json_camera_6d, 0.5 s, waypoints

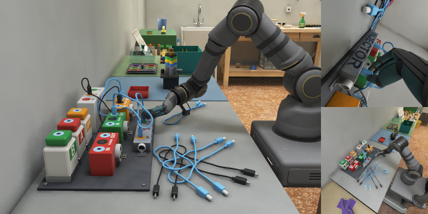R -47 25 987, -94 33 8, -1 21 -98, 7, tips 10 29 103, 18 48 106, 2 47 105. Base. Camera 415, 0 -94 -33
{"arm": {"position": [-0.047, 0.025, 0.987], "rotation": [0.341, 0.919, 0.200, -0.005, 0.214, -0.977], "gripper": 0.007, "thumb": [0.010, 0.029, 0.103], "index": [0.018, 0.048, 0.106], "middle": [0.002, 0.047, 0.105]}, "base": [0.000, 0.000, 0.000]}

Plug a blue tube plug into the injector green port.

{"arm": {"position": [-0.049, 0.026, 0.987], "rotation": [0.349, 0.915, 0.200, -0.007, 0.216, -0.976], "gripper": 0.000, "thumb": [0.016, 0.053, 0.093], "index": [0.016, 0.028, 0.096], "middle": [0.004, 0.037, 0.101]}, "base": [0.000, 0.000, 0.000]}
